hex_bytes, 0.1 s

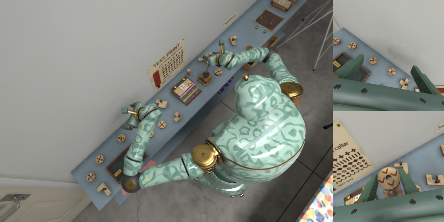R 175 945 742, -33 64 69, 90 0 43, 49. L -271 873 345, -69 69 24, 33 -1 95, 110. Base. Camera 1182, -8 92 39, 100 9 0

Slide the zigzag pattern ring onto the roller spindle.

7D17D07E88008008009DE800800800800800800000800800800
